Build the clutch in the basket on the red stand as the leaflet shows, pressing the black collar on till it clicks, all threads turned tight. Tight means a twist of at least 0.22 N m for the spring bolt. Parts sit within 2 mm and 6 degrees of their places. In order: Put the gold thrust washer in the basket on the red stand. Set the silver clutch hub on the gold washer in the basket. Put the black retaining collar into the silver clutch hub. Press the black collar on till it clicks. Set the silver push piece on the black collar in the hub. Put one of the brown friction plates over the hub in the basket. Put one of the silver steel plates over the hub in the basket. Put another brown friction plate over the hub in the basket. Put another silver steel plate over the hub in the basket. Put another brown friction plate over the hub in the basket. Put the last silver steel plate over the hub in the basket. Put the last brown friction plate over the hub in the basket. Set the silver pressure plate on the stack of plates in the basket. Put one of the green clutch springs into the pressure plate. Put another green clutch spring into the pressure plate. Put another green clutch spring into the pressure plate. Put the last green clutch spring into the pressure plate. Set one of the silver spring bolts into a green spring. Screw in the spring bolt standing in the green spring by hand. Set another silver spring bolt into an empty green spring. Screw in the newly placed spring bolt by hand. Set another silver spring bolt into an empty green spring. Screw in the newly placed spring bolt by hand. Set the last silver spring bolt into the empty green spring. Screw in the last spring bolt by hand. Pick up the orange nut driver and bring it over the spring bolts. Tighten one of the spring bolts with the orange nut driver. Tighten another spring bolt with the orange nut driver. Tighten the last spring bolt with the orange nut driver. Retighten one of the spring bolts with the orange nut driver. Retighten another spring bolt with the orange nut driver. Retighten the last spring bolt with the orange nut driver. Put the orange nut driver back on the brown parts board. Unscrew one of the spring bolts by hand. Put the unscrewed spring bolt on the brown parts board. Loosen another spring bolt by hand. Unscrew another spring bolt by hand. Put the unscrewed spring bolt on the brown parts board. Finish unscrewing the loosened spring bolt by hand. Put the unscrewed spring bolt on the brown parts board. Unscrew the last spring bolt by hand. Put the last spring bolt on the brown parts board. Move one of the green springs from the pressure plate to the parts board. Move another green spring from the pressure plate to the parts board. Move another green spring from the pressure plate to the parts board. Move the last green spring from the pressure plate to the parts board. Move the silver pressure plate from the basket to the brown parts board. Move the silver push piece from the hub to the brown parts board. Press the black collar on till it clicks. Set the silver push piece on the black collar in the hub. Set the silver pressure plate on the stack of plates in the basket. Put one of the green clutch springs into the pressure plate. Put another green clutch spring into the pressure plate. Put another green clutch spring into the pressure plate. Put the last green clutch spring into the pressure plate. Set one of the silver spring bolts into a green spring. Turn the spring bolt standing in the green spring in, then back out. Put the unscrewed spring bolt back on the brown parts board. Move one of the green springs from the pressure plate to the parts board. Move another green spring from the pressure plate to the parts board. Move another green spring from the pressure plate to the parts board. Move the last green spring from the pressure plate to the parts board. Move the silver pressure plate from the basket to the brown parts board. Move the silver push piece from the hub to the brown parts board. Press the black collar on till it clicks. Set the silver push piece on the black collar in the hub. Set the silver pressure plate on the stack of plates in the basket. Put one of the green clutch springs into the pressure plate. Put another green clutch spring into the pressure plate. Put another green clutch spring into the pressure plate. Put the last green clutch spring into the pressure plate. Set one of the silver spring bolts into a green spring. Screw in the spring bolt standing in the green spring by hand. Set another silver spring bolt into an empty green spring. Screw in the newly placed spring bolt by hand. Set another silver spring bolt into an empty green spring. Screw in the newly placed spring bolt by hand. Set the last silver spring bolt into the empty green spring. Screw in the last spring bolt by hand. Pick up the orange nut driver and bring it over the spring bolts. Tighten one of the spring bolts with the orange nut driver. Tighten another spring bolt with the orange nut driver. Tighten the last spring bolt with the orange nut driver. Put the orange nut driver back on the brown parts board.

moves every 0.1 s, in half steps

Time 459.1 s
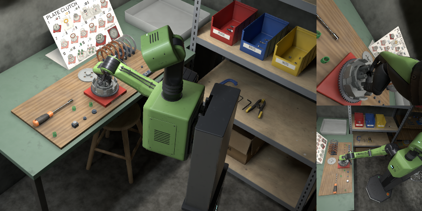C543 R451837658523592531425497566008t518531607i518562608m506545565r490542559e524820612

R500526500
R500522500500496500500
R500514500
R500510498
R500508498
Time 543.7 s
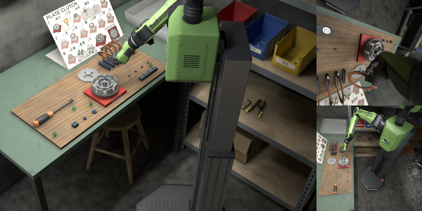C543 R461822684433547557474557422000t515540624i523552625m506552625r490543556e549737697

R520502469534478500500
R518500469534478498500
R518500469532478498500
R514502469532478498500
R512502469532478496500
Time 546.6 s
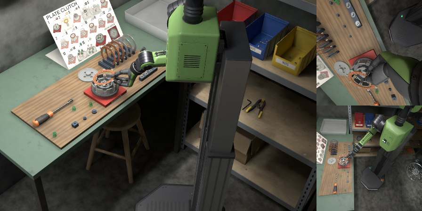C543 R463830654407527523528596500000t515540624i523552625m506552625r490543556e570784651

R498520500502498498500
R498516500
Rt501520491
Rt500516494i498492497m500495497
Rt500506498i500497499m500499499
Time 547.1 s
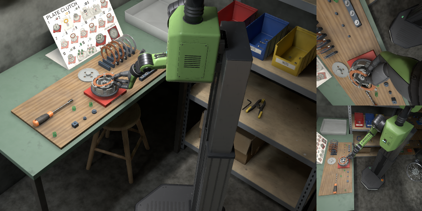C543 R463833654407528523529596501000t515538624i523552625m506549624r490543556e569785649

Rt499500500i500501500m500502500
Rt500499500i500502500m500504501
R500504502t499498500i500504500m500506501
Rt500498499i500504500m500508501
Rm500509502
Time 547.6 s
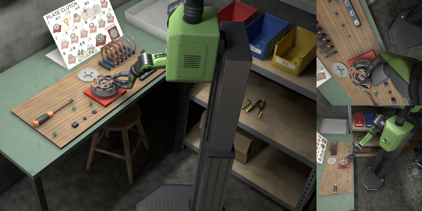C543 R463833654407528522529596501003t515534625i523556625m506548622r490543556e569785649

Rm500510503
Rt499500500m500512504
Rm500513505
R506502502t500502500m500514505
R536502494498500498500m500515506
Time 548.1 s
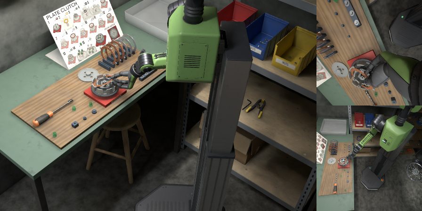C543 R463832654407528522529596501005t515534624i523557625m505551622r490543556e570785649

R563498488494498496500m500515505
R556486491i500501500m500507502r500499501
R532476494498498498500m501497499r500498505
R510482497m501494498r500499505
R502494498i500501500r500499505
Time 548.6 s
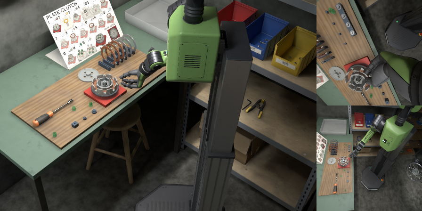C543 R473830652407531520531595499010t515535624i523558625m506561626r490541560e578778654

Rr500499505
Rr500499505
hold
hold
hold
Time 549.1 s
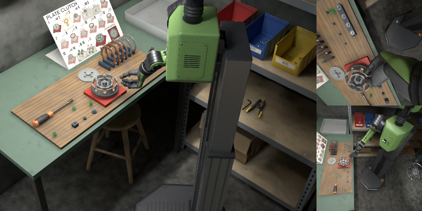C543 R474830652407531520531595499009t515535624i523559625m506559625r490541566e578778654

R502502508498504502500t500497500i500502500m500502500
R507502518494510502500
R516506531488518505500
R521508545482524507500
R523510555480528507500
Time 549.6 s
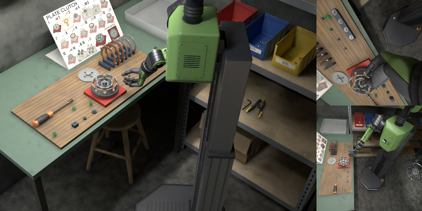C543 R476831658409530529527595488014t515532624i523561625m506561625r490541566e579772662

R521510559478530507500
R519510559476532505500
R517512559474532505500
R515512557474532505500
R513512557474530503500
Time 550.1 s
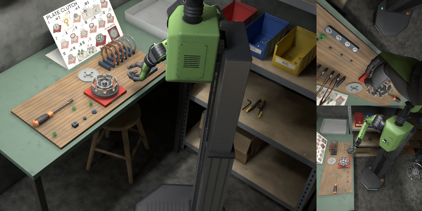C543 R481834674417533546515591462014t515532624i523561625m506561625r490541566e573757679

R511512557474530503500
R507514560474530503500
R505514560474530503500
R505514560474530503500
R503514560472530504500
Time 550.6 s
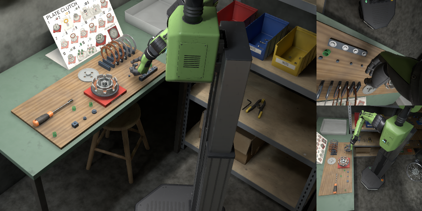C543 R484838689430543557499580440014t515532624i523561625m506561625r490541566e564745690

R503512560472528504500
R503512562472528502500
R503510562472528504500
R504508564470526504500
R506504564470526504500
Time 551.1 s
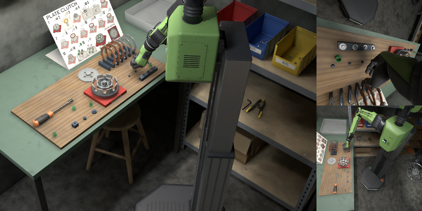C543 R485841706443556560480562424014t515532624i523561625m506561625r490541566e556738696

R508500566470524504500
R508496566468524506500
R512492565468524506500
R514486565468524506500
R514480563468522508500
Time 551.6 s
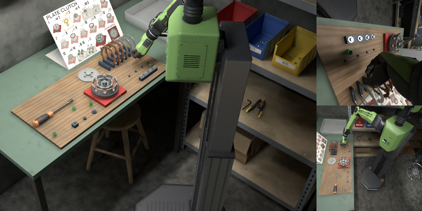C543 R488840722453570553461538416014t515532624i523561625m506561625r490541566e552735697

R511474557468522508500
R505468548468520510500
R494460540469518512500
R486454533469516512500
R481454527473514512500
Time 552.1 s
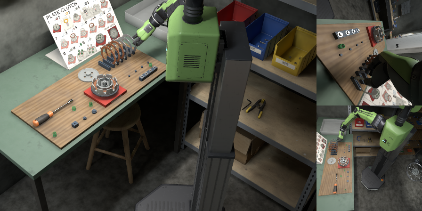C543 R488832734455580539444509417014t515532624i523561625m506561625r490541566e550737697

R485464519478510509500
R493476510486506507500
R498488504
R500496502498502502500
hold
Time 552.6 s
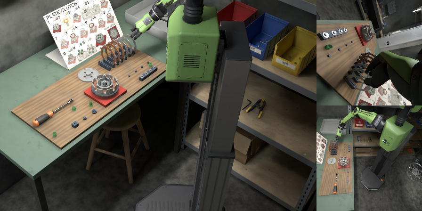C543 R486826737452582532440497420014t515532624i523561625m506561625r490541566e549737697

R500500500500500500500
hold
hold
R496504500502502498500
R492508502504506498500
R490512503504510498500
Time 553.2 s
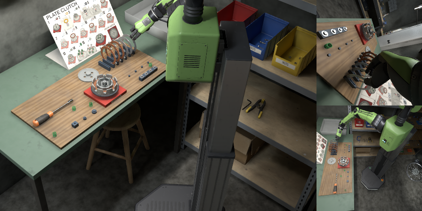C543 R485827737454582535438498422014t515532624i523561625m506561625r490541566e549737697

R490514505504512496500
R490514505506512496500
R490512505506512496500
R492512502504512498500
R494510502502510498500
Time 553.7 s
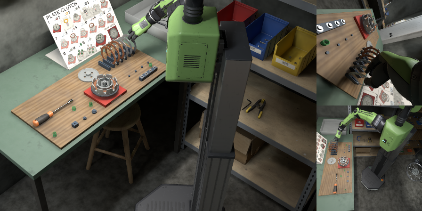C543 R483830738461582543430503429014t515532624i523561625m506561625r490541566e549738697

R496508502502510500500
R494508502502510500500
R494508502502510500500
R494506502500510500500
R496506502500510500500
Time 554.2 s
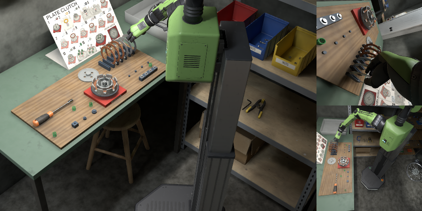C543 R482832739465581547424504436014t515532624i523561625m506561625r490541566e550740696

R496506500500508500500
hold
hold
hold
Rt500505500i500495500m500496500
hold
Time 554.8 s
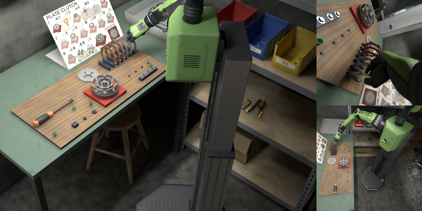C543 R482833739466581548422504438009t515534624i524559626m506558625r490541566e550740696

Rt500505500i500495500m500495500
Rt500504500i500494500m500495500
Rt500504500i500495500m500495500
Rt500504500i500495500m500495500
Rt500504499i499498499m500498499
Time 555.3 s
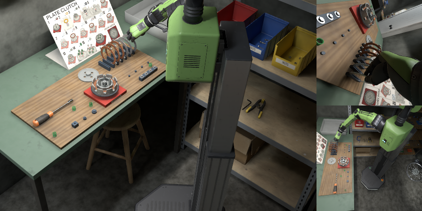C543 R482833739466581548422504438000t515538625i524552626m507553626r490541566e550740696

Rt501513495i498495497m499495496r500500498
Rt502520491i498491495m499492494r500500497
Rt503521491m499492495
Rt503522491i498491496m499490496r500500497
Ri497490496r500500497
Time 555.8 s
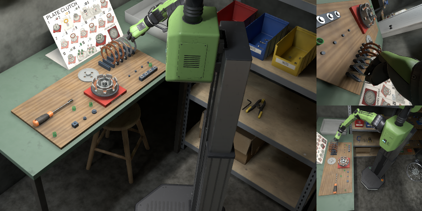C543 R482833739466581548422504438000t515540624i524551625m506553625r490541562e550740696

hold
Rr500500497
hold
R500500500502498500500
R500498500502496502500r500501498
R502498500502494504500
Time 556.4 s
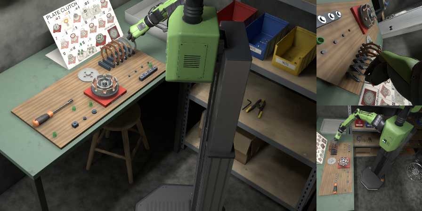C543 R482833739465580548423504436000t515540624i524550625m506552625r490541558e550741696

R502496500502492504500
R502496498502490504500r500501499
R502494498502490506500
R502496498502490506500
R502496498502490506500
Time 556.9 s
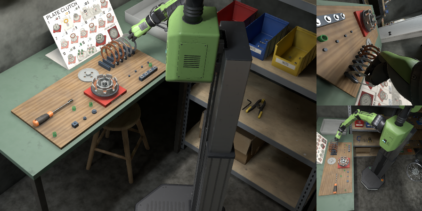C543 R482832739457578546429502430000t515540624i524551625m506552625r490542556e551742695

R504496500502490506500
R504494500502490506500
R502492500502492504500
R500488500502492504500
R496478502498492498500
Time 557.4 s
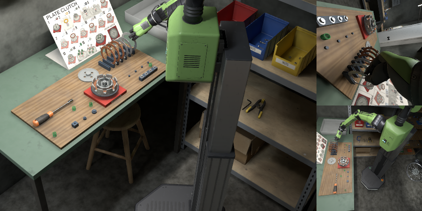C543 R482830739450575543435500424000t515540624i524551626m506551625r490542556e551743695

R492464506491496490500
R490456509485498485500
R492456508485500481500
R492456506485500481500
R492454504483500481500
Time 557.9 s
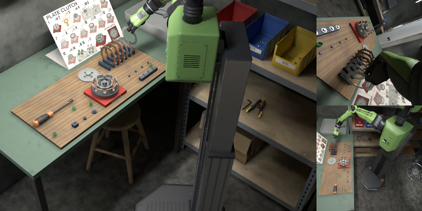C543 R481819741461586532436500423000t515540624i524551626m506552625r490542556e544732699

R492452506483498483500
R490448507485496483500
R494452504491490488500
R500464498500478496500
R508474494504468506500
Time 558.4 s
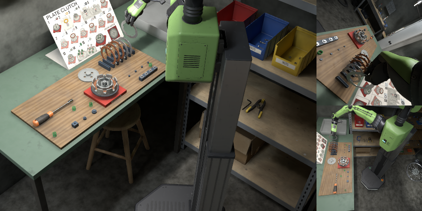C543 R480808741467592522445500417000t515540624i524551626m506552625r490542556e535723701

R510476493509464510500
R512480493509464514500
R510480491509464514500
R509484489509466516500
R509486487509466518500
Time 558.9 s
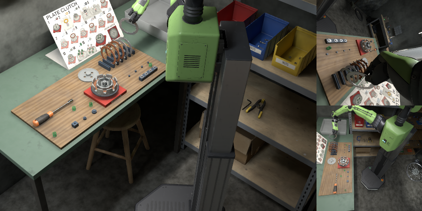C543 R482803739450585516473502404000t515540624i524551626m506552625r490542556e534722701

R511490485509466520500
R511492485509468520500
R511496483509470520500
R509498481511470521500
R509502481511470523500
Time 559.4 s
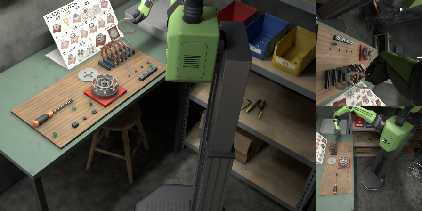C543 R484802735432573506501509400000t515540624i524551626m506552625r490542556e536724701

R509504479511472525500
R507508478511474525500
R505510476512474527500
R505512476514476527500
R505514474514478529500
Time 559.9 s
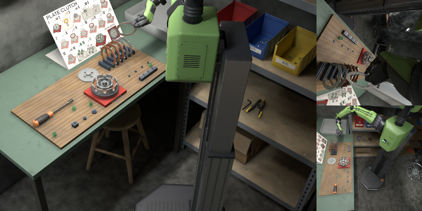C543 R485804729416554496519522404000t515540624i524551626m506552625r490542556e540727701

R502516472516478529500
R502520470516478529500
R500520468518480529500i497489495m500490494r499501499
R498522466518482529500
R498524462518482529500
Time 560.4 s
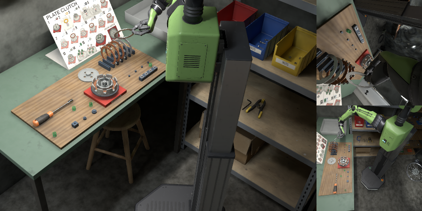C543 R484808720406532486527542414000t516540624i525550625m508552625r489543556e545731700

R498526460520482529500
R498528458522484529500
R496530456524486529500
R495532454526488527500
R495534452525490525500
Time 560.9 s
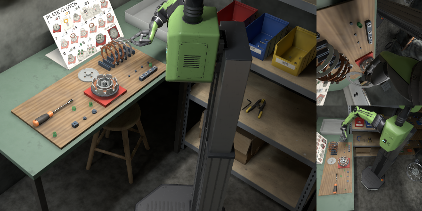C543 R483815708403511478524565428000t516540624i525550625m509552625r489543555e551735698

R493536450527490525500
R491538446531492522500
R487538445533494520500
R485536441535498518500
R478538437535500516500
